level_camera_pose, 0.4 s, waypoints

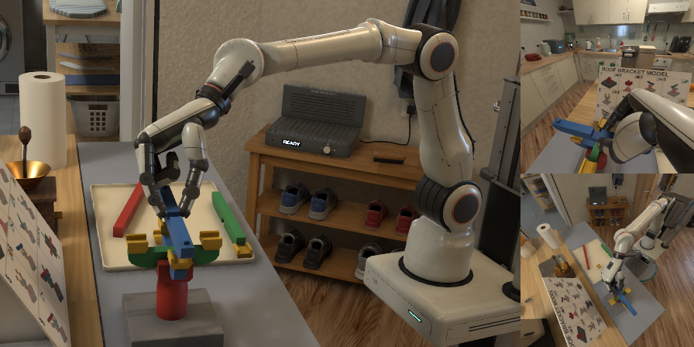R -106 495 1128, 13 83 -54, -97 1 -23, 3, tips 21 49 176, 22 85 178, 10 63 89, -14 60 80, -31 59 72. Base. Camera 709, 3 35 93, 100 -7 0
R473624532513583446403501477003t500500500i500500500m500500500r500500500l500500500 B500500500

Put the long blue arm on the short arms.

R474627532513583446403500478000t502520493i503479493l501499501
